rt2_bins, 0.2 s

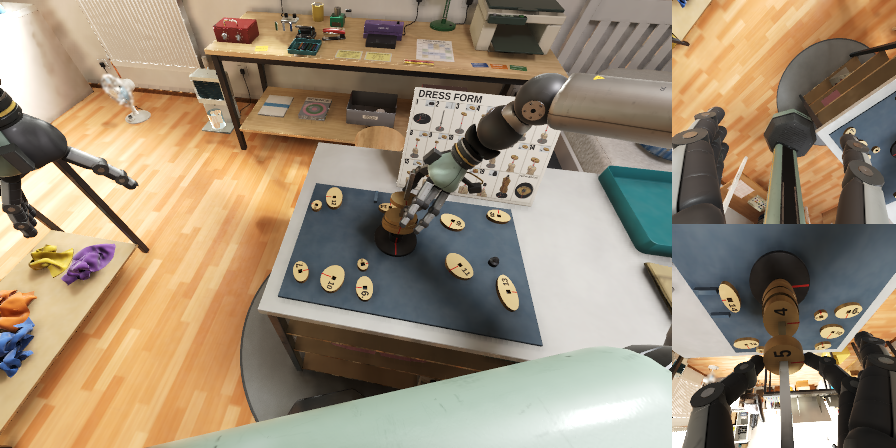R 524 -271 181, 16 51 -84, -95 30 1, 43, tips 0 -31 145, 23 84 142, 0 29 147, -23 92 138. L 495 343 333, 1 1 -100, 40 -91 0, 126, tips 0 76 145, 23 -74 147, 0 -74 147, -23 -74 147. Base. Camera 98 -15 681, 60 -11 -79, -19 -98 0

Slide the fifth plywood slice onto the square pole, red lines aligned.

0 128 128 103 130 128 128 199 128 128 128 128 129 127 128 129 128 128 127 128 128 128 128 128 128 128 0 128 128 128 128 128 128 128 128 128 128 128 128 128 128 128
